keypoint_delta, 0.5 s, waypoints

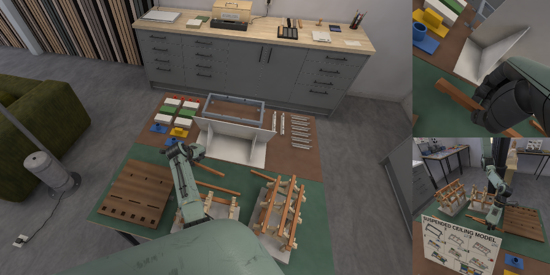R -60 879 576, 7 100 -5, 46 1 89, 7, tips 19 42 148, 31 67 150, 9 69 150, -13 49 70. Base. Head 72 50. Camera 947, 0 76 64, 100 0 0

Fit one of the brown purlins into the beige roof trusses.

R509424436507501510498501498t502511497i499494498m499494498r500502498 B500500500 E499500
